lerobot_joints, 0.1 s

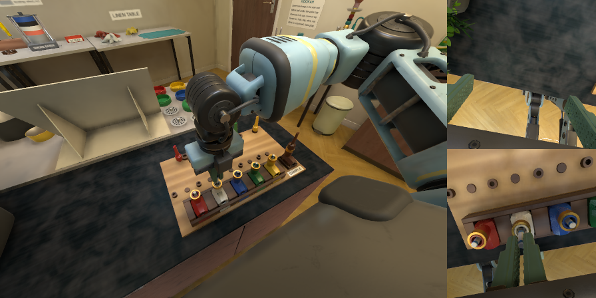R joints 142 36 -101 125 -79 82 -94, 410 -122 137, 0 0 -100, 0 -100 0, 7. L joints 153 58 -94 116 113 -101 60, 438 272 262, 0 0 -100, 0 -100 0, 110. Torso joints 278. Base. Head -29 48. Camera 222 -38 466, 59 -32 -74, -48 -88 0
{"right_j1.pos": 142.2, "right_j2.pos": 36.2, "right_j3.pos": -100.7, "right_j4.pos": 124.5, "right_j5.pos": -78.9, "right_j6.pos": 81.9, "right_j7.pos": -93.8, "right_grip.pos": 6, "left_j1.pos": 153.4, "left_j2.pos": 57.7, "left_j3.pos": -93.8, "left_j4.pos": 116.1, "left_j5.pos": 112.8, "left_j6.pos": -101.3, "left_j7.pos": 60.2, "left_grip.pos": 100, "t1.pos": 277.6, "forward.pos": 0.0, "left.pos": 0.0, "turn_left.pos": 0.0, "pan.pos": -28.9, "tilt.pos": 48.0}

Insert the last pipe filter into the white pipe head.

{"right_j1.pos": 141.0, "right_j2.pos": 36.2, "right_j3.pos": -101.5, "right_j4.pos": 124.8, "right_j5.pos": -80.5, "right_j6.pos": 81.1, "right_j7.pos": -93.5, "right_grip.pos": 6, "left_j1.pos": 153.4, "left_j2.pos": 57.7, "left_j3.pos": -93.8, "left_j4.pos": 116.1, "left_j5.pos": 112.8, "left_j6.pos": -101.3, "left_j7.pos": 60.2, "left_grip.pos": 100, "t1.pos": 277.6, "forward.pos": 0.1, "left.pos": 0.0, "turn_left.pos": 0.0, "pan.pos": -28.8, "tilt.pos": 48.0}
